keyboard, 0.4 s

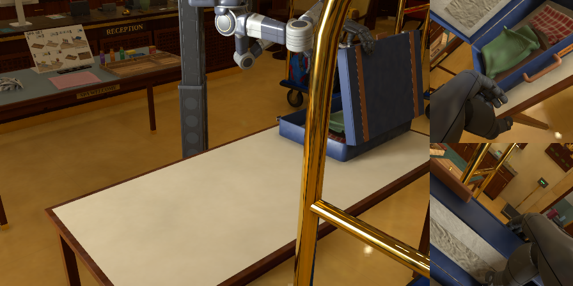R 571 438 1724, 19 97 -17, 72 -26 -64, 60, tips 15 9 125, 21 85 125, 4 85 125, -12 86 121, -28 87 109. L 458 655 2229, 0 100 0, -66 0 75, 22, tips 15 -28 125, 21 -65 126, 4 -65 126, -12 -66 122, -28 -68 109. Base. Camera 866, -1 43 90, 100 2 0

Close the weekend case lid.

R> f1 w1 x1 index -1 1 0
